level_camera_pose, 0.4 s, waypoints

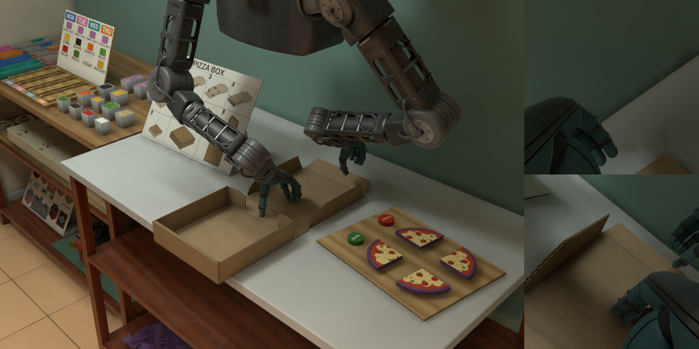R 37 918 1482, 3 100 0, 68 -2 74, 96, tips 15 -10 123, 21 104 125, 4 105 125, -13 105 121. L 258 873 1617, 12 98 13, -70 18 -69, 46, tips 15 -18 124, 21 -79 125, 4 -79 126, -12 -79 121. Base. Camera 1793, 0 49 87, 100 0 0
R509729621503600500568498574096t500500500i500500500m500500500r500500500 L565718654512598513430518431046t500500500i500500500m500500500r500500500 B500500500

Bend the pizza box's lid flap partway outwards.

R508732620499600499568502573084t500504501m501484503 L563718653513598513430518431049t500503500r500500501
